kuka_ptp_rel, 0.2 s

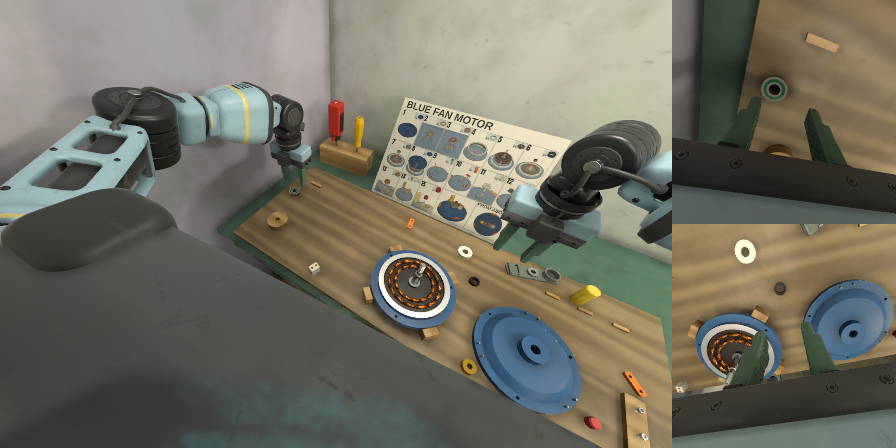R joints 106 32 -93 93 -87 88 -111, 496 -146 190, -1 0 -100, -13 -99 0, 38. L joints 102 44 -109 59 100 -73 12, 576 420 86, -1 0 -100, -2 -100 0, 49. Torso joints 494. Base. Camera 113 36 573, 57 30 -77, 46 -89 0

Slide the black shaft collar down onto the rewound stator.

R: PTP_REL {A1 -4.10, A2 -1.63, A3 -1.71, A4 -4.00, A5 -3.11, A6 -3.49, A7 -1.36}
L: PTP_REL {A1 -3.20, A2 -2.23, A3 0.90, A4 -5.88, A5 0.55, A6 1.30, A7 -3.46}
